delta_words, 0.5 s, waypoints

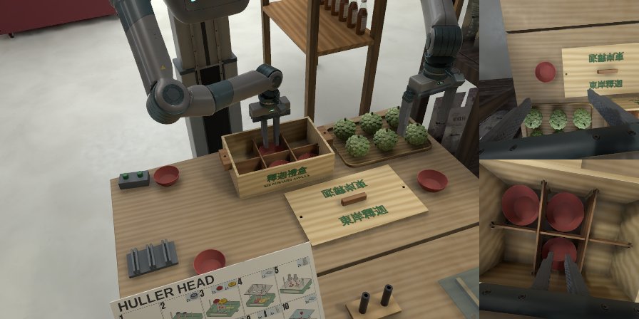R 38 900 1106, 0 100 0, -97 0 -26, 26. L 472 744 955, 0 100 0, -93 0 -36, 128. Base. Camera 1692, -5 66 75, 100 8 0

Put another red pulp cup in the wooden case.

R left 31 up 73 near 73 tipaway 0 B500500500
